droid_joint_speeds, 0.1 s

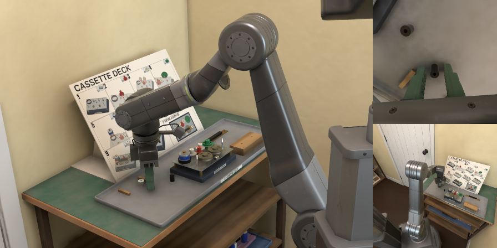R joints -60 31 86 0 64 -34, 356 379 824, 0 0 -100, -100 -6 0, 27. Torso joints 277. Base. Camera -882 353 1531, 91 -6 -40, -8 -100 -4

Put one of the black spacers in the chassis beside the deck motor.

[0.00, 0.00, 0.00, 0.00, 0.00, 0.00, 0.92, 0.000, 0.000, 0.000, 0.00]
